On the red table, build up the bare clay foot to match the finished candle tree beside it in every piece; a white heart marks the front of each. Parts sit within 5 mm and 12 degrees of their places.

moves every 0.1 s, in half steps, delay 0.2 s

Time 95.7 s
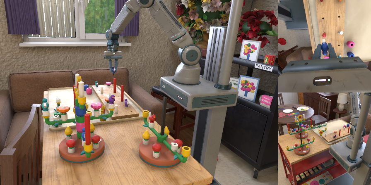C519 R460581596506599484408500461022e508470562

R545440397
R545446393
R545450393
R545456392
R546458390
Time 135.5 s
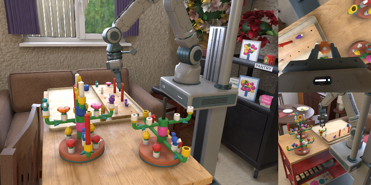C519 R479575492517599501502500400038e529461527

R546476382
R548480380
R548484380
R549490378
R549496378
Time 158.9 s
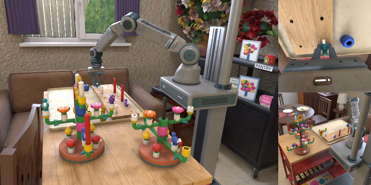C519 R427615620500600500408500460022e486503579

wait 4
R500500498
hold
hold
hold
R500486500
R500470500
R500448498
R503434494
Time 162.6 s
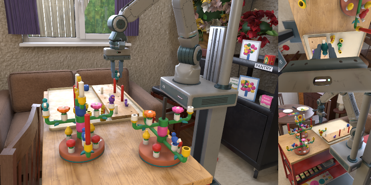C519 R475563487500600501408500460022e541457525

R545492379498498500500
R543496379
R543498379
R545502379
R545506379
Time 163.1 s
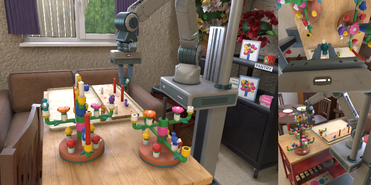C519 R487562455500600500409500459022e544462512

R542516387
R537526399
R524530430
R513528463
R503518488
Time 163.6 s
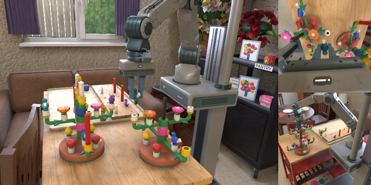C519 R498566425500600500409500459022e545474495

hold
hold
hold
hold
hold
hold
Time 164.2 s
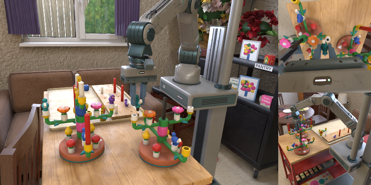C519 R499569422500600500409500459022e545478491

R500498502
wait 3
R498500500
R496500496
R495502494
R495502492
R493502491
R493502491500498500500
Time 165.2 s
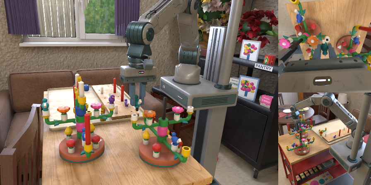C519 R498569422500600500409500459022e545478491

R495506492
R497508494
R498510498
R498510500
R500510500
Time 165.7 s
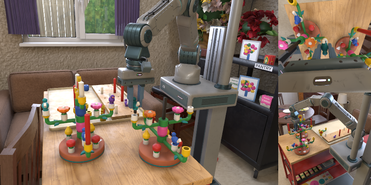C519 R497571420500600500409500458022e543481489

R500512500
R500512500
R500512500
R500510500
R500510500
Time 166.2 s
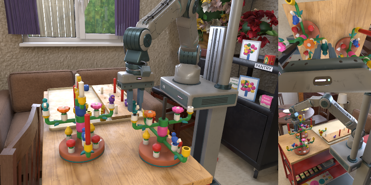C519 R496574419500600500409500458022e543482488

R500508500
hold
R500500502500500500516
R500498502
R500498500
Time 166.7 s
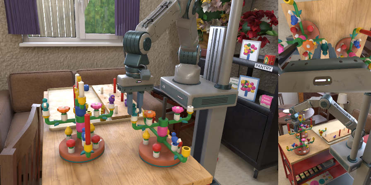C519 R496576419500600500409500458022e543483487

hold
hold
hold
R500484502
R499466506500496500500
R498448524496476498500
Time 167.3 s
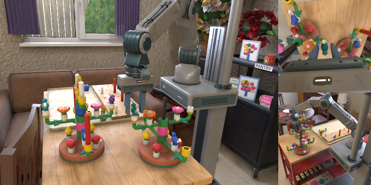C519 R496576419500600500409500458038e543483488

R498442544494456495500
R494450564492442495500
R496468574493436493500
R495484580495432492500
R495492582495432492500
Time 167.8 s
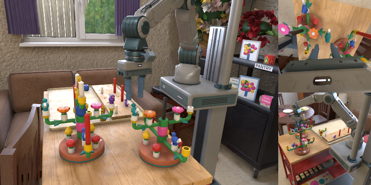C519 R496564428502600497424500435038e542473498

R495498586497432490500
R494502588497432490500
R494506588499434490500
R494510590501434490510
R494514592501432488500
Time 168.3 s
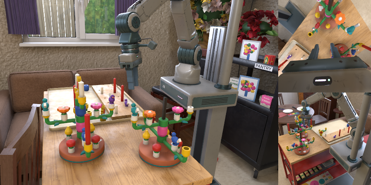C519 R494562450513599496476500403038e537464514

R494516592503432488500
R492518592505432490500
R492522594505432490500
R492526596507434491500
R490526595509434491500
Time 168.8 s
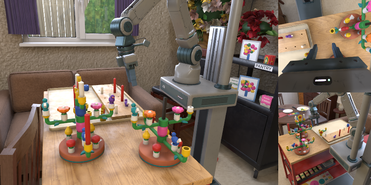C519 R493565474521597508537500407048e533461523

R488528593509432493500
R488532593508432495500
R486536593510434495500
R486538593510434497500
R486544591510432497500
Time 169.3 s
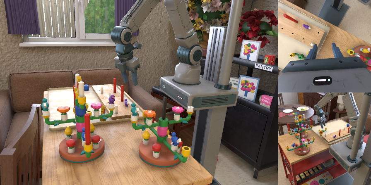C519 R490573499518595527584500446048e530460529

R486548591512432499500
R482554589512434501500
R481562585512436503500
R484574575510440503500
R489580561508448503500
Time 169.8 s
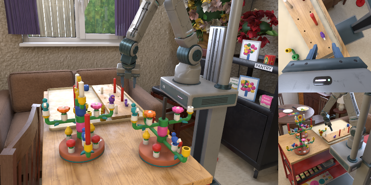C519 R486585524498591542600500505048e529460532

R495566536504468502500
R499546514e481528462
R498524504e492516475
hold
hold
